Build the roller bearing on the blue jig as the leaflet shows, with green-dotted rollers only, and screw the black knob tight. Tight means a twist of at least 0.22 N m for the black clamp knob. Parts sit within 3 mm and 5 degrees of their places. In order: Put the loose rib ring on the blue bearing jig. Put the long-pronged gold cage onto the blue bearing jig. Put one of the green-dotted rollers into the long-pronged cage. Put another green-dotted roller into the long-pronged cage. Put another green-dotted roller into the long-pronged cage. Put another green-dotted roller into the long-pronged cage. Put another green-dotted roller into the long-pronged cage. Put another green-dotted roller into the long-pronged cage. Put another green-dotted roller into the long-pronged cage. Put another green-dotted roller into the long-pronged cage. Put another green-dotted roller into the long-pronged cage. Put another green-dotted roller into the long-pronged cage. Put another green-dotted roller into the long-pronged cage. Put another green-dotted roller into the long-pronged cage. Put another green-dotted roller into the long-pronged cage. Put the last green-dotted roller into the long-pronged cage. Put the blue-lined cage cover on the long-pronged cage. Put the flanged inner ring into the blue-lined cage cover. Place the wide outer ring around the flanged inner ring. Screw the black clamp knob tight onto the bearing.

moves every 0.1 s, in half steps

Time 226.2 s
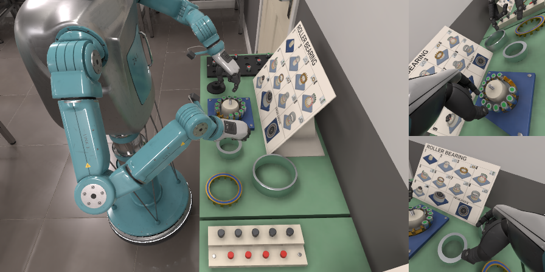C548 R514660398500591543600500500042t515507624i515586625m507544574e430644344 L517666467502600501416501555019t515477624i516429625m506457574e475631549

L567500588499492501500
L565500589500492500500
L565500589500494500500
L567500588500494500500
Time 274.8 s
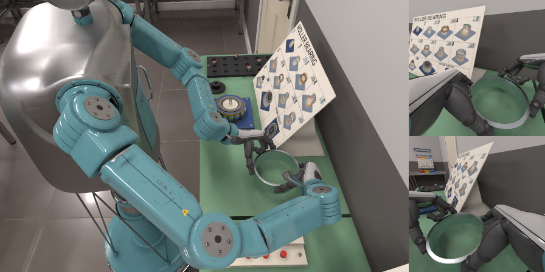C548 R554674372456578545572500570068t507491622i510604623m506544572e496623304 L539675388545578456430500429069t507511622i511398624m506456574e479638460

R489446518t509513503 L506438495e525470504
R486446520 L503440500m500500498e518476508
R483450526 L500442506t509488503e513482512
R479452534 L496446514
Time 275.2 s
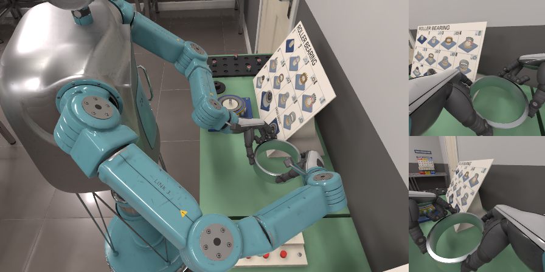C548 R553664374456578545572500570067t507492623i510605623m506544571e496619301 L538665390545578456430500429068t506509622i511397623m506456571e482633463

R476458542503498503500 L494454524497502497500
R470466556503504503500e502484493 L490462540497510497500e497500554
R460474570501512501500 L485468559497518497500e491498583
R448484589501522501500 L481478581497526497500e479492615
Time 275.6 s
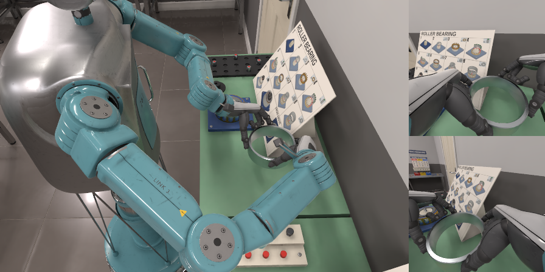C548 R549659384459578548577500564067t507492623i511604623m506544571e496615299 L535659401541577452425500434068t507509622i510397623m506456571e482633475

R441490603501528501500 L476486596499530499500e466482637
R436494609504528502500 L474490603499532499500e451472644
R435494611504528502500 L471490603497534497500e437462641
R433494612504528502500e514542546 L471490600497534497500e424450634
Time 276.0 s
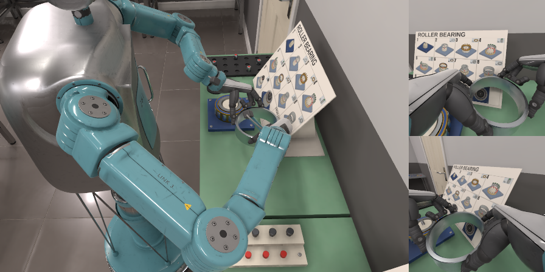C548 R538659404470578555589501546067t507492623i511605623m506544571e498615300 L528659423530578444412499452068t507509622i510397623m506456571e472628504

R435492614503528500500 L471490600497534497500e415440621
R435490614504530499500 L473490599497534497500e408432608
R436490615504530499500 L471490597499534499500
R439490615504530499500 L470490596499534499500
